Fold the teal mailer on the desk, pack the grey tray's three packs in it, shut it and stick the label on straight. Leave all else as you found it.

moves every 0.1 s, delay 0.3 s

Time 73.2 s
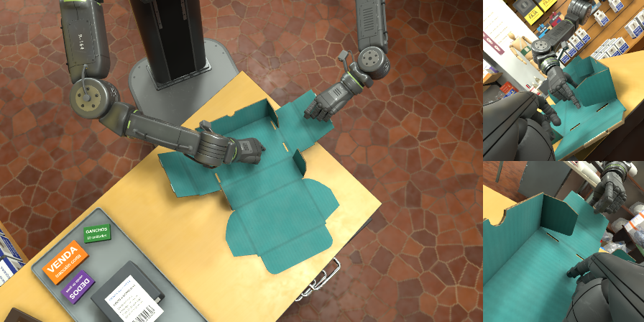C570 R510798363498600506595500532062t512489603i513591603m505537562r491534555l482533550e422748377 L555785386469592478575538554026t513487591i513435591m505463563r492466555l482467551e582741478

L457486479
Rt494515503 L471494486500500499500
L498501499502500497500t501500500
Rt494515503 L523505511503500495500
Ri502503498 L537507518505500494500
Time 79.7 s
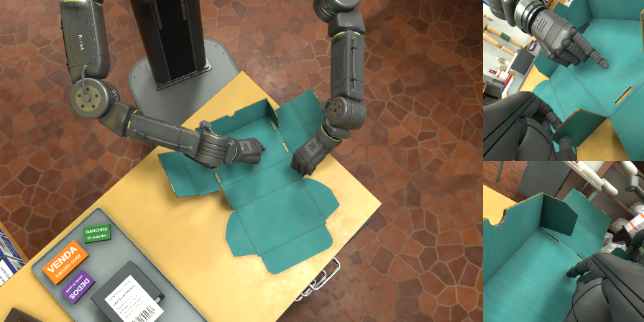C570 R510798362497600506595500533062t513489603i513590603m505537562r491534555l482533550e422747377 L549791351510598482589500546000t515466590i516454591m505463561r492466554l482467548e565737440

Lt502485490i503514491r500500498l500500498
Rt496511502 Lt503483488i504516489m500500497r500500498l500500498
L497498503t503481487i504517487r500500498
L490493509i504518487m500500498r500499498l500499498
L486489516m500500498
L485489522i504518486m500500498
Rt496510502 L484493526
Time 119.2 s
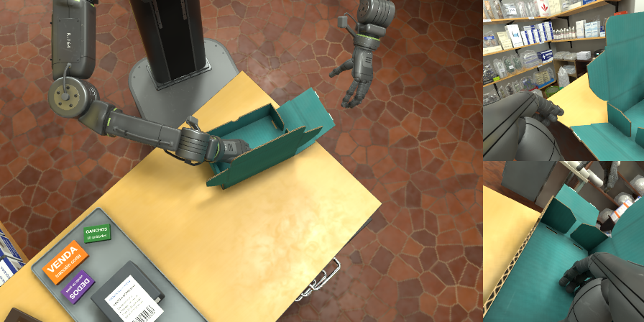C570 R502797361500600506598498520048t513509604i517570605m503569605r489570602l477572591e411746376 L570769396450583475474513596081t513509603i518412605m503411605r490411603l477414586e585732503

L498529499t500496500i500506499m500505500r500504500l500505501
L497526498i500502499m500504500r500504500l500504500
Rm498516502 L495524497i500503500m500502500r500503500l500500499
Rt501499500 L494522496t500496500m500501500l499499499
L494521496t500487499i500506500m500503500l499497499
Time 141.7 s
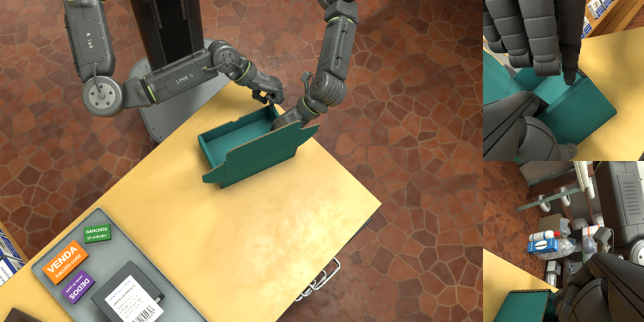C570 R527781390519584450597491521000t518537568i515539604m505537563r491534555l481532550e428748378 L534797378495600496588506546006t512470604i517453604m504451605r489451602l476450592e571752460

R500485499504500505500i499508502
R496472495505500504500i499508502 Lr500501500l500503499
R487473485510500504500i500502501
R477484474516500506500i500498500
R471496465521499507500i500497499
R469500462523499507500
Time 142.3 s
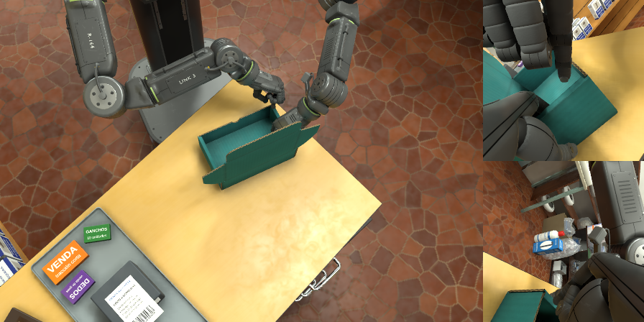C570 R527779389515587453598495520000t518537568i514542605m505537563r491534555l481532550e429745377 L535797377494600496588507546006t513470604i518453604m504451605r489451602l477450592e571752460

R469501461523500506500
R470502461523500506500
R470503461523500507500
R471503464522500506500
R480501475515500504500e495496499
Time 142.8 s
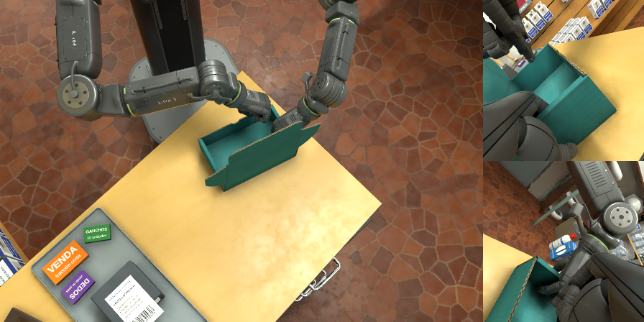C570 R516774376506598480598498520000t518537568i515539604m505537563r491534555l481532550e417738373 L535797377495600496588507547006t513470604i517452604m504451605r489451602l476451592e571752460

R489500488
hold
hold
hold
hold
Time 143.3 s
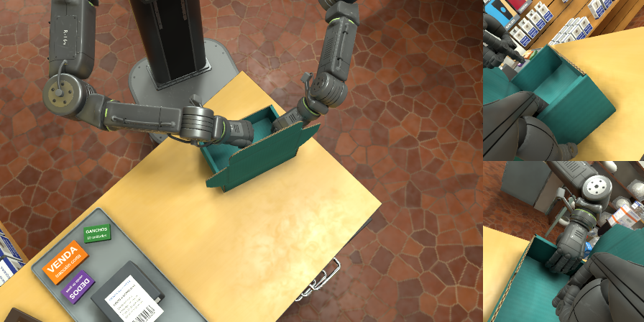C570 R505775364499600507598500520000t518537568i515539604m505537563r491534555l481532550e412737373 L535797377495600496588507547006t513470604i517452605m504451605r489451602l476452592e571752460

hold
R500500502 Lt500488496i500507497m500501499l500501500
hold
R500500502
hold
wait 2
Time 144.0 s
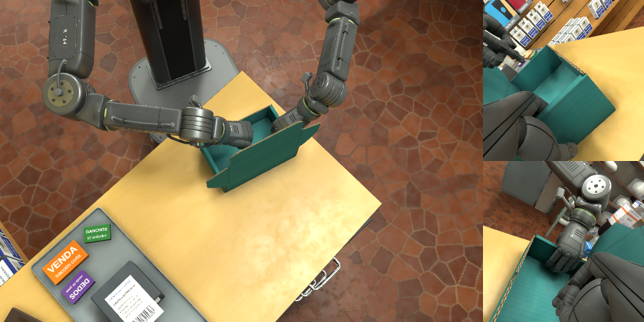C570 R505775364498600507598500520000t518537568i515539604m505537563r491534555l481532550e412736373 L535797377494600496588507547005t513469604i518452604m504451604r489451602l476452592e571752460

Rt500501501i499504501
Rt499499514i498516504m500501510r500499504l500500501
Rt497485532i498531504m499508527r500502522l501498513
Rt496461535i502541501m498532540r498524543l499509533
Rt496457523i504535498m499550532r497547542l495537539
Rt498467507i502522496m499545516r496553525l494553524
Rt499483498i503511497r500537505l496546505
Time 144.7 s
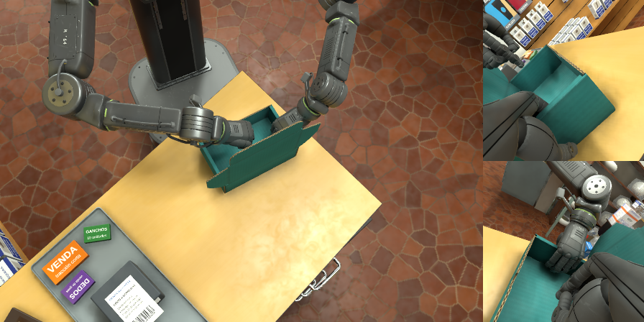C570 R505775364498600507598500520004t516532590i513559608m504539581r492532568l482530557e412736373 L535797377494600496588507547005t513469604i518452604m504451604r489451602l476452592e571752460

Rm500510499r501515499l500521497
Rr501506499l501508497
Rl500505497
Rt500509501i500495500m500494500r500495499l500497501 L500499500501499500500t500494499i500504499m500501500
Rt500511501i500489500m500488500r500489499l500491504 L499494498501497500500t500501500i500501500m500501500l500499500
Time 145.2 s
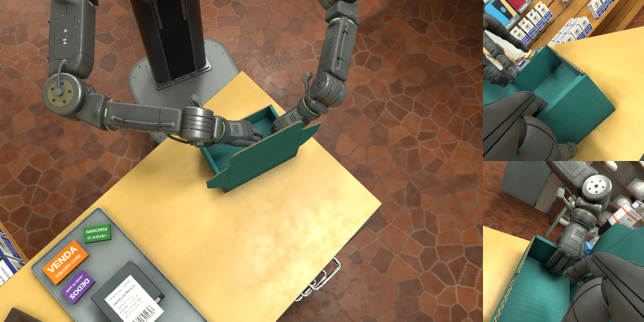C570 R505775364498600507598500520081t513491604i518587605m503589605r489588603l477584588e412736373 L535797377494600496588507547005t513469604i518452604m504451604r489451602l476452592e571752460

Rt500512501i500490500m500488500r500489500l500489504 L499485498500496500500i500499500m500499500r500499500
Rt500511500i500494499m500488500r500489500l500495502 L498476499t500501500i500498500m500498500r500498500l500498500
R498500500500499500500t500504500i500493499m500495500r500495500l500496500 L499466500t500501500i500497500m500497500r500497500l500497500
R496503497t500504500i500496500m500495500r500495500 L499456501t500502500i500497500m500496500r500496500
R494506494500498500500t500503500i500496500m500496500r500496500 L502452502500498500500t500509500i500491500m500491500r500491500l499489500
R494507492t500504500i500501500m500499500 L505453505500494500500t500515500i500485500m500486500r500488500l500486500
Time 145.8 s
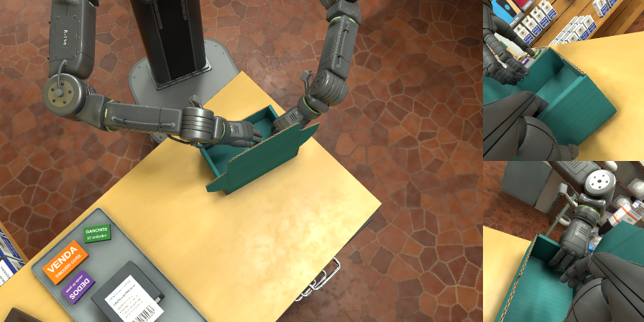C570 R505775364498600507598500520061t513503605i518576606m503577605r489577602l477573592e412736373 L534793376495600497587506550009t513472604i518451605m504450604r489450602l476450592e572750460

R494507492500498500500t500509500i500497500m500498500 L509461508500489500500t500517500i500484501m500485501r500485500l499485500
R494507492t500499500i500499500 L514474510500483500500r500489500l500488499
R494510493500498500500t500505500i500496500m500497500 L517484512500479501500m500494500r500493500l501492499
R495515494t500497500i500500499m500499500 L519489513500478501500i500498500e513490525
R496520497i500501500 L519491514501477501500
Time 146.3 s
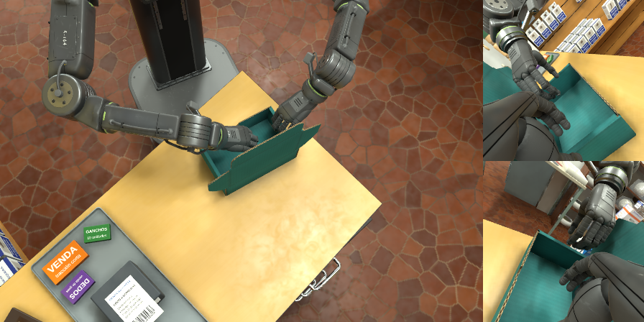C570 R503778361498600507598500522049t513510605i518571605m503572605r489571602l477572591e411737373 L536775377495600496583506555036t513484604i518436605m504436605r489437602l476435592e576744461

R498524499i500501500 L519492514501477500500r500499500
R498525500 L518492513500477500500
R499526501 L518491513500477500500
R499526500 L519491513500477500500
R499526501 L519491513500477500500
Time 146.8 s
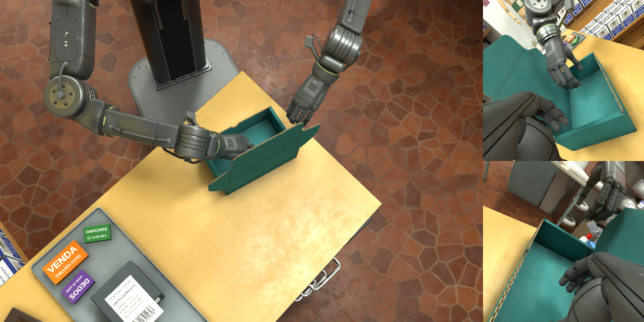C570 R502785359498600507597500524048t513509605i518570605m503570605r489571602l477572591e411741374 L544769382496600495561506579048t513491604i518430606m504430605r489430602l477428591e582739472

R499523501 L519491513500477500500
R499520501 L518491512500477500500
R499515501 L517492510500477500500
L517494505501477500500
L516496496501477500500
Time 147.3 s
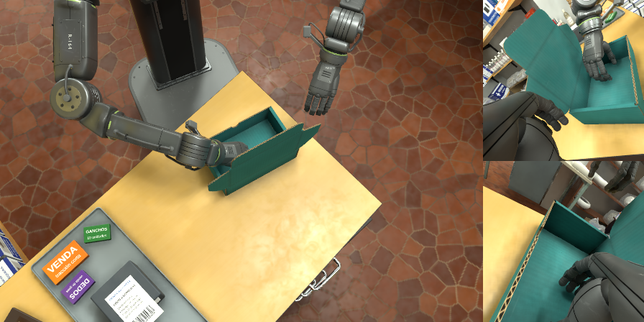C570 R501796359498600507597500524048t513509605i518570605m503570605r489571602l477572591e412746376 L553766388498600494530507595048t513491604i518430606m504430605r489430602l477428591e585736482

L514498487501477500500
Rm500502502 L512500478500477500500
Rt500501500m500503502 L510501472500478500500
R497511500 L507502467500478500500e492504463
Rt500502500m500503503 L504503464500478500500e492497460
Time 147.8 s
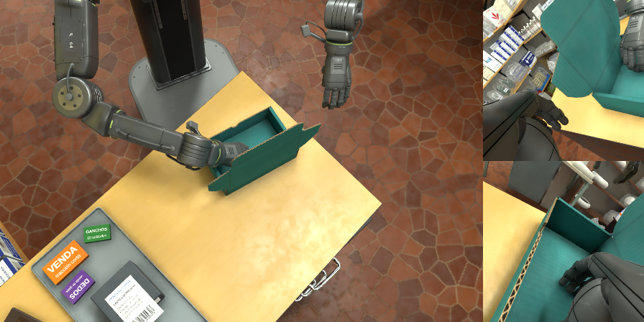C570 R502797359498600506597500524048t512508605i518569605m503568604r489571602l477572591e413747376 L560763389499600494500506600048t513491604i518430606m504430605r489430602l477428591e585735484

Ri500501500m500504503 L497503466500481500500e492491461
L486503471500487499500e493489466
L477503478e493489470
Rm499505503 L472503482e493490474
L476502487e494493481
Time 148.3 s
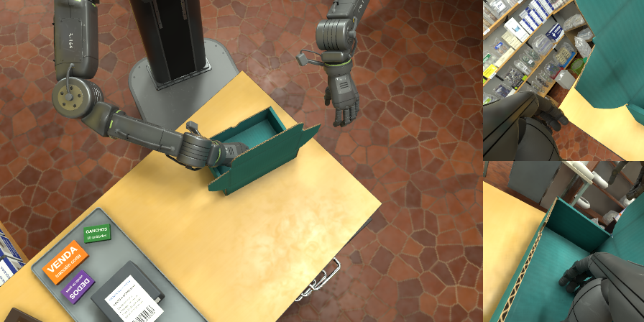C570 R502797359499600506597500524049t513508604i518570605m504568604r489571602l477572591e413747376 L563764376500600494465505593048t513491604i518430606m504430605r489430602l477428591e582736469

Rt500503500 L484501492e496495488
Le499497496
Rm499506504 L498500499
hold
hold
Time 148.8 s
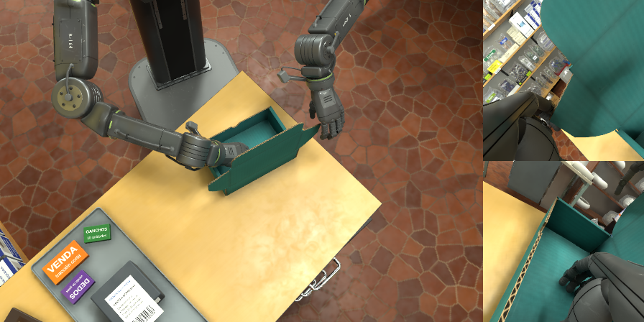C570 R502797359499600506597499524049t513508604i518570605m504569604r489571602l477572591e413747376 L554766369502600494459506591048t513491604i518430606m504430605r489430602l477428591e579732459

hold
Rm499507503
L501501500
hold
hold
Rm498508503 L501500499
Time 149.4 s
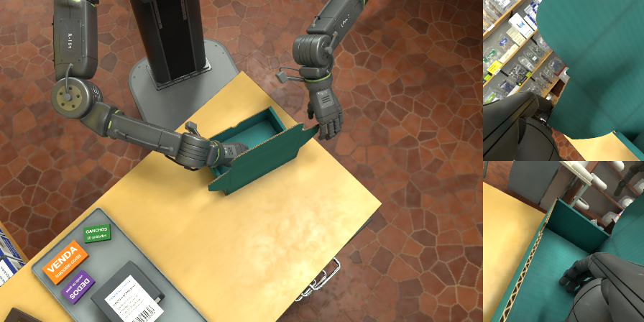C570 R502797359500600506597498524049t513508604i518570605m504569605r489571602l477572591e412747377 L553765368502600494459506591048t513491604i518430606m504430605r489430602l477428591e579731459

hold
Rt500503501
Rt500503501
Rm499508504 L497500504500499500500
L492500511500498500500e504493505
Rm499509503 L487500518e506488508
L484500521e507484509
L481501522499502500500e507486511
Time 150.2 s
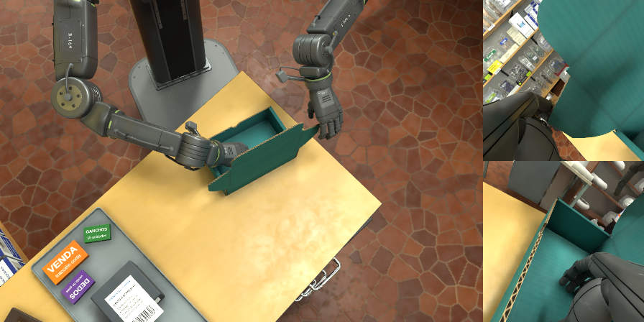C570 R502797359500600506597499524048t512509605i518570605m503569605r489571602l477572591e412747376 L553765369502600494459506591048t513491604i518430606m504430605r489430602l477428591e579731459

Rt500502499 L477502520497507499500e506486510
Rm499510503 L474504515493510497500e505493510
L471505509488512495500e503501508
L472506502483510494500i500505499
L474506495480508494500
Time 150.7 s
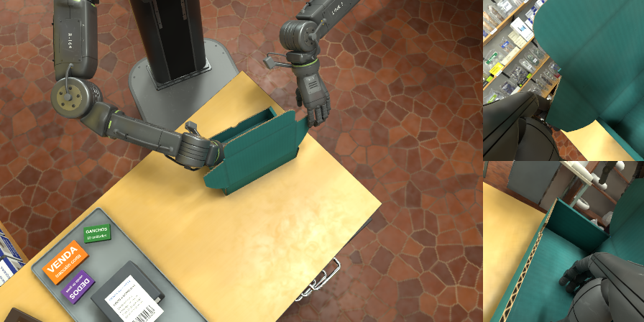C570 R502797359500600506597499524048t513509605i518570605m503569605r489571602l477572591e412747377 L546766378503600491462509592050t513491604i518427605m504430605r489430602l477428591e582726463

Rm499511503 L477506489478505493500i501504500
L480505483477503493500
Rm498512503 L482505479476502493500
L485506475477501493500i502499500
L490506473480500494500
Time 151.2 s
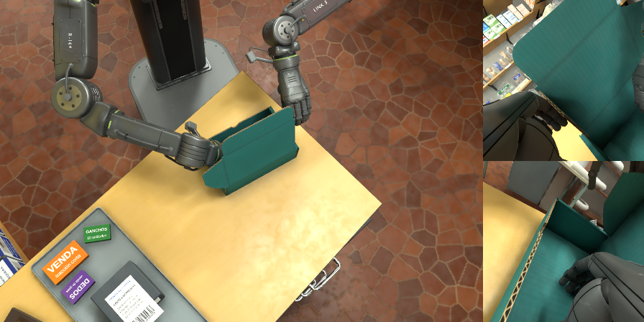C570 R502797359501600506597498524048t513509604i518570605m503569605r489571602l477572591e412747377 L536768377509593465474536589048t513491604i516432605m504430605r489430602l477428591e582730465

Rt500501501 L496505472485500496500i502497500
Rm499512503 L501504474490500497500i501496500
L503503477
L503501489499500500500i501496501m500500501
Rm499512502 L500500506504500501500i500496501
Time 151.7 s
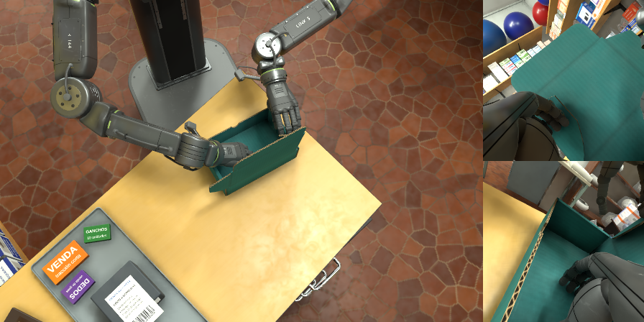C570 R502797359501600506597498524047t512510604i518570605m503569605r489571602l477572591e412747377 L531769366516578440479562575047t513491604i518433605m504430605r489430602l477428591e577741460

Rt500499500 L499498520507500502500m499499501
L498497528509500503500
L501497531510500503500
Rt500498500 L505497533511500503500m500500499
L512497534512500503500
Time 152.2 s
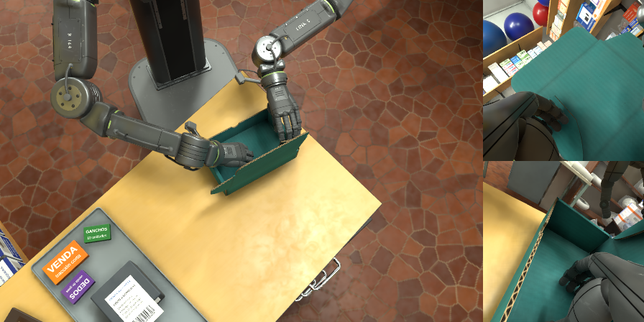C570 R502797359500600506597499524047t512511605i518570605m503570605r489571602l477572591e412747377 L531769365516579440479562576049t513491604i519429606m504430606r489430602l477428591e576742459

L517497534512500503500i499500499e516479529
Rt500498500 L516497528511500503500i499501499
L510498517
Rt500497500 Li500501500
Rm499513503 L502500502
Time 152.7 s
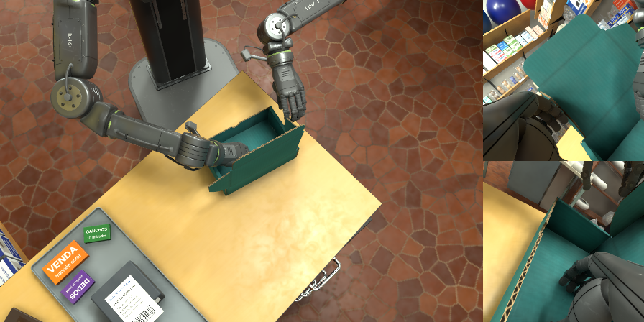C570 R502797359500600506597499524047t512510605i518570605m503570605r489571602l477572591e412747377 L535768380512588454476547585049t513491604i518429605m503430605r489430602l477428591e582737468

hold
hold
hold
R499493499t501497500 L495501503505506501500t500503500i500498500m500497500r500497500l500498500
R499475497501499502500t501496500e500484493 L489502508510512502500t500505500i500496500m500496500r500496500l500496500
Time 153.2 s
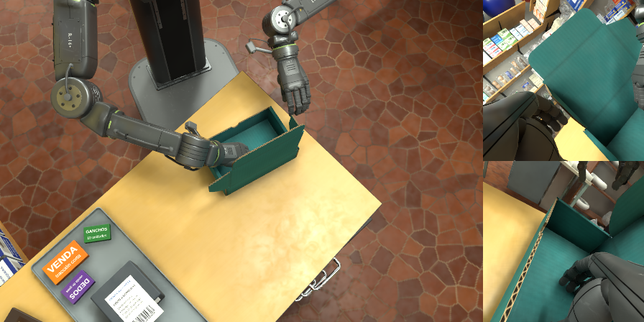C570 R502797359500600506597499524048t512510604i518570605m503569605r489571602l477572591e412747377 L537768384511590458476543587049t513491604i518430605m503430605r489430602l477428591e584733473

R500457496t500499500 L485502512513516503500t500504500l500497500
R498446497t500501500m500495499 L483500515514518503500
R489448494499504500500m501489498 L481500514514518503500
R479456488499511500500m501489498 L480501510514518503500
R469469482499517499500 L478503501513517503500
